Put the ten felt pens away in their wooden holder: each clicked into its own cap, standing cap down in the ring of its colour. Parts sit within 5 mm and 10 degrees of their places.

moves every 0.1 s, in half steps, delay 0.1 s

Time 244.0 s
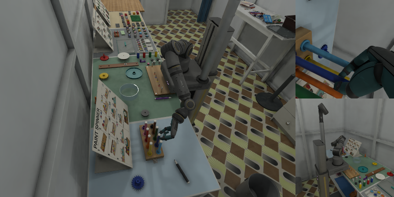C548 R522681352414550490512501401001t511530604i513549605m505538553e535615446

R496504502
R496494502
R496484504
R496480504
R498480504
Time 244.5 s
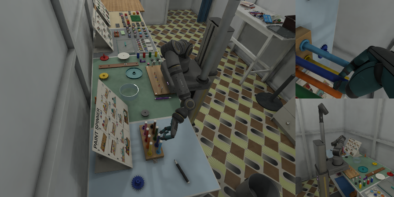C548 R522680352414551490512502401001t513530604i513549605m505538553e535614447

Rt504521491i504478490
R500494502t503513495i502485494m500500499
Rt503512496i502487495
hold
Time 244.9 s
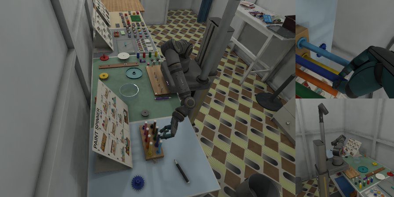C548 R522678352414551490512502401001t514529604i513550605m505538552e535613447

hold
R498508500
R498514500498500500500t502510497i502490497m500500501
R500516502t501503499i501497499m500500501
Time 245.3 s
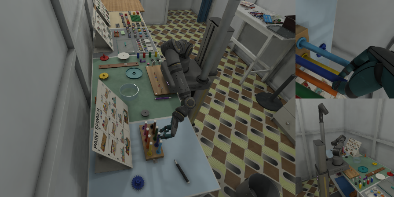C548 R522678352414551490512502401002t514528604i513549605m505538552e535613447

R500508502t500499500i500501500m500500499
Rt500499500i499501500m500500499
Rt500498500i499502500
Rt500498500
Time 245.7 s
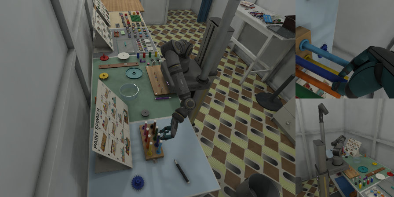C548 R522680352414551490512501401005t514527604i513551605m506538551e535614447

Rt500494500i500506500m500500502
Rt500493500i500507500m500499506
Rt499494500i500506500m500499505
Rt499497500m500499506
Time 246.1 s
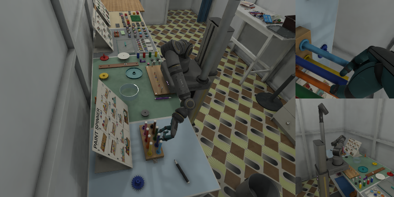C548 R522680352414551490512501401013t514521604i513557605m506537555e535614447

Rm500500505
Rm500500505
Rm500500502
Rm500500502
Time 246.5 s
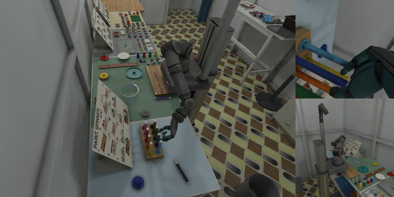C548 R522680352414551490512501401016t513519604i513559605m506536561e535614447

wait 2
R498486502
R498472502
R498452502e496480514
R498442502
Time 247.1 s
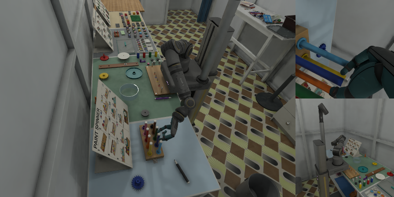C548 R522678352414550490512501401016t513519604i513559605m506536562e535613447

R498436502500502498500
R498440504
R498448502
R498458504500502500500
